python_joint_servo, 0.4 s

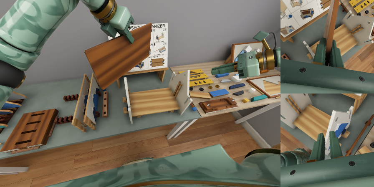R joints 34 116 -45 116 -35 44 -81, 398 -413 361, 54 54 -65, 71 -71 0, 12. L joints 94 13 -59 92 -141 104 -6, 525 -49 473, 42 -47 -78, -74 -67 0, 9. Torso joints 378. Base. Camera 127 -15 628, 61 -12 -78, -19 -98 0
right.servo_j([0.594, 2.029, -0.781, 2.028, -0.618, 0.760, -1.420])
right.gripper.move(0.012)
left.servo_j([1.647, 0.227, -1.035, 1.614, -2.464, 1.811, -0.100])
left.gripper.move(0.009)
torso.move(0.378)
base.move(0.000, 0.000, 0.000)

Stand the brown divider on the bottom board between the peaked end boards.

right.servo_j([0.594, 2.029, -0.780, 2.029, -0.618, 0.759, -1.419])
left.servo_j([1.645, 0.000, -1.044, 1.424, -2.456, 1.732, -0.181])
left.gripper.move(0.000)
